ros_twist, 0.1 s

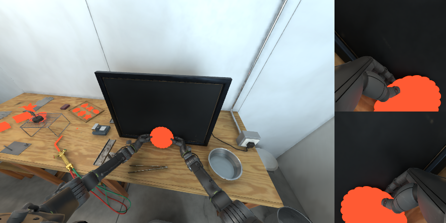R 585 43 858, 37 93 3, 88 -34 -32, 5, tips 14 30 104, 18 49 106, 3 48 106, -11 46 102, -23 45 91. L 581 196 856, 44 -90 3, -85 -41 33, 5, tips 16 -30 104, 18 -48 106, 4 -47 105, -11 -46 102, -23 -43 91. Base. Head 9 41. Camera 136 14 1501, 74 11 -66, 15 -99 0

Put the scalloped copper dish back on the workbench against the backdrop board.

right_twist: {linear: {x: 0.003, y: 0.001, z: -0.002}, angular: {x: 0.00, y: 0.00, z: 0.00}}
right_gripper: {position: 0.029}
right_thumb: {thumb_x: -0.001, thumb_y: -0.033, thumb_z: -0.001}
right_index: {index_x: 0.000, index_y: 0.000, index_z: 0.000}
right_middle: {middle_x: 0.000, middle_y: 0.000, middle_z: 0.000}
right_ring: {ring_x: 0.000, ring_y: 0.050, ring_z: 0.009}
right_little: {little_x: -0.002, little_y: 0.017, little_z: 0.000}
left_twist: {linear: {x: 0.000, y: 0.000, z: 0.000}, angular: {x: 0.00, y: 0.00, z: 0.00}}
left_gripper: {position: 0.028}
left_thumb: {thumb_x: -0.012, thumb_y: 0.023, thumb_z: -0.001}
left_index: {index_x: 0.000, index_y: 0.000, index_z: 0.000}
left_middle: {middle_x: 0.000, middle_y: -0.008, middle_z: 0.009}
left_ring: {ring_x: 0.000, ring_y: 0.010, ring_z: -0.001}
left_little: {little_x: -0.010, little_y: 0.025, little_z: 0.000}
cmd_vel: {linear: {x: 0.000, y: 0.000}, angular: {z: 0.00}}
head: {pan: 0.00, tilt: 0.00}
